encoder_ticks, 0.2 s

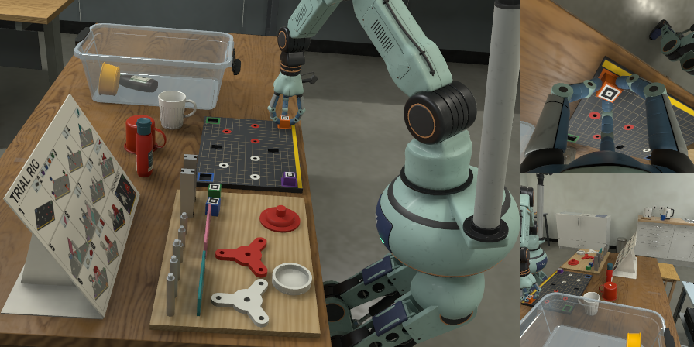R joints 56 40 95 14 40 -157, 266 -446 37, 0 1 -100, -1 100 1, 27, tips 0 -17 146, 20 12 146, -21 12 146. Torso joints 204. Base. Camera 416 1236 862, -5 -85 -52, -100 0 8
2687,2501,3133,2203,2506,266,27,0,-17,146,20,12,146,-21,12,146,204,0,0,2048

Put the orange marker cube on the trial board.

2686,2508,3125,2202,2512,268,12,0,-11,144,4,6,139,-5,7,140,204,0,0,2048
